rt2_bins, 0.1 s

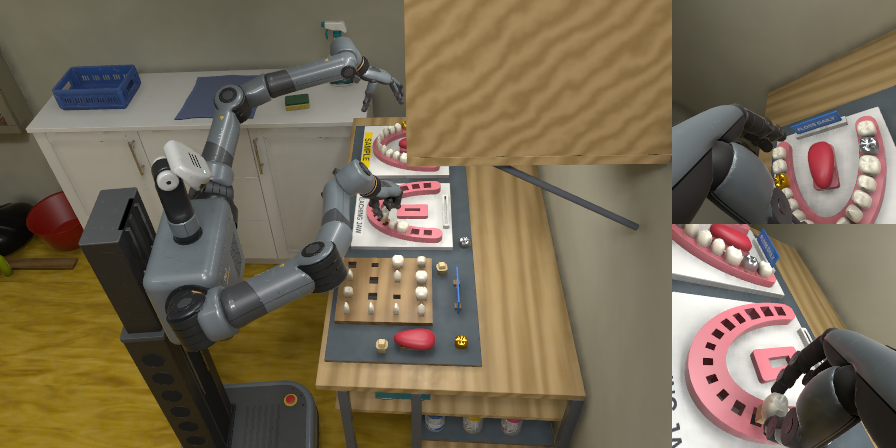R 520 273 95, 0 -1 -100, 82 57 0, 10, tips 17 27 124, 25 63 125, 6 45 63, -14 43 56. L 540 626 228, 1 0 -100, -96 -29 -1, 96, tips 17 13 122, 29 -106 123, 6 -107 125, -18 -107 121. Camera 473 -1008 1270, -6 73 -69, 100 -1 -9

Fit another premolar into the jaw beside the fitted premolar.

0 129 128 126 128 127 126 255 128 128 128 128 128 128 128 128 128 128 128 128 128 128 128 128 128 128 0 128 128 128 128 128 128 128 128 128 128 128 128
